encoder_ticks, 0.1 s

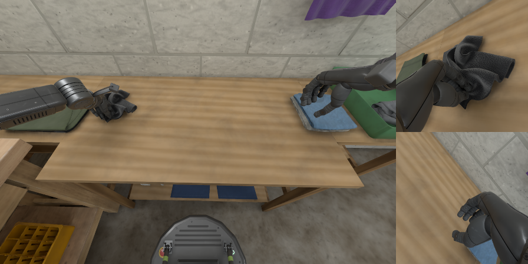R joints 106 82 -75 123 -93 74 -154, 436 -318 982, 0 0 -100, 96 29 0, 30, tips 15 24 125, 21 69 126, 4 69 126, -13 70 122, -27 72 109. L joints 106 61 -114 95 54 -58 76, 580 390 798, 0 1 -100, -90 -44 -1, 0, tips 14 -40 125, 27 -48 125, 4 -51 126, -13 -47 122, -28 -49 109. Torso joints 195. Base. Head 0 46. Camera 143 -1 1269, 59 0 -81, 0 -100 0
3251,2976,1189,3442,991,2891,295,30,15,24,125,21,69,126,4,69,126,-13,70,122,-27,72,109,3250,2740,757,3134,2662,1387,2911,0,14,-40,125,27,-48,125,4,-51,126,-13,-47,122,-28,-49,109,195,0,0,2048,2049,2569

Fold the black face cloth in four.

3251,2975,1189,3441,991,2892,296,30,15,24,125,21,69,126,4,69,126,-13,70,122,-28,72,109,3247,2739,756,3128,2662,1391,2910,0,19,-71,110,20,-37,120,5,-41,122,-13,-48,122,-28,-49,109,195,0,0,2048,2047,2569
